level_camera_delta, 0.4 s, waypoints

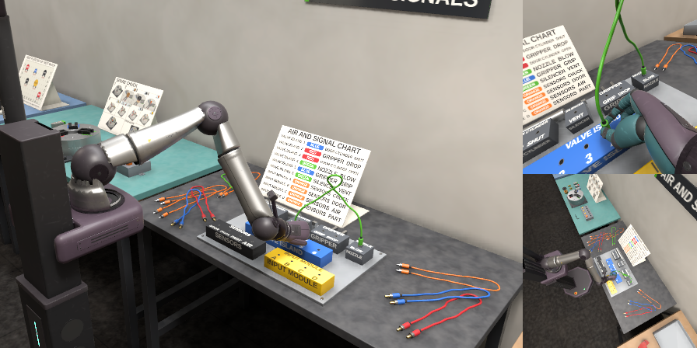R 125 839 1459, -7 62 79, 100 0 8, 1, tips 16 36 124, 16 58 125, 7 45 63, -10 44 56, -22 42 50. Base. Camera 1726, 1 40 92, 100 -2 0

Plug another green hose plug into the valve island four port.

R494516501500500501499t503532485i507467482m500500500r500500500l501500500 B500500500
